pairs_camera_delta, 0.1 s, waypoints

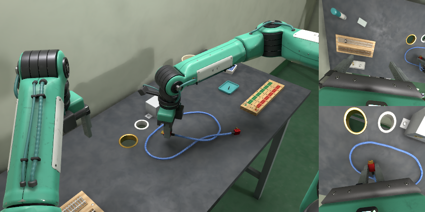R 29 87 981, -1 78 63, 26 -60 75, 19. L -216 92 683, 0 78 63, 67 -47 58, 110. Camera 741, 0 -78 -63

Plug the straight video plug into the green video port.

R: position x=+17 y=-21 z=+28 rotation rx=+0.0 ry=+6.9 rz=+4.9 grip=-19 | L: position x=+0 y=+0 z=+0 rotation rx=+0.0 ry=-0.1 rz=+0.1
